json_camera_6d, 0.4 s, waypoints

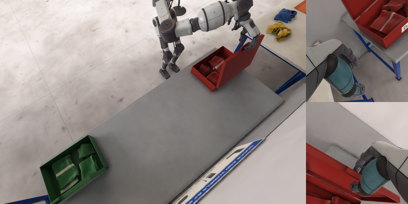R 629 -397 996, 11 46 88, 58 69 -43, 30, tips 22 32 153, 30 81 154, 6 83 155. L 747 -725 1386, 4 33 94, -41 -85 32, 55, tips 21 -20 153, 30 -96 154, 6 -96 154. Base. Camera 1988, -7 -42 -90
{"right": {"position": [0.629, -0.397, 0.996], "rotation": [0.808, -0.557, 0.190, 0.579, 0.691, -0.433], "gripper": 0.030, "thumb": [0.022, 0.032, 0.153], "index": [0.030, 0.081, 0.154], "middle": [0.006, 0.083, 0.155]}, "left": {"position": [0.747, -0.725, 1.386], "rotation": [-0.911, 0.401, -0.100, -0.411, -0.854, 0.318], "gripper": 0.055, "thumb": [0.021, -0.020, 0.153], "index": [0.030, -0.096, 0.154], "middle": [0.006, -0.096, 0.154]}, "base": [0.000, 0.000, 0.000]}

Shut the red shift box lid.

{"right": {"position": [0.625, -0.397, 1.011], "rotation": [0.808, -0.556, 0.194, 0.584, 0.714, -0.386], "gripper": 0.032, "thumb": [0.021, 0.032, 0.153], "index": [0.030, 0.084, 0.155], "middle": [0.005, 0.083, 0.155]}, "left": {"position": [0.747, -0.724, 1.386], "rotation": [-0.911, 0.401, -0.100, -0.411, -0.855, 0.317], "gripper": 0.056, "thumb": [0.021, -0.020, 0.154], "index": [0.030, -0.096, 0.154], "middle": [0.006, -0.096, 0.154]}, "base": [0.000, 0.000, 0.000]}
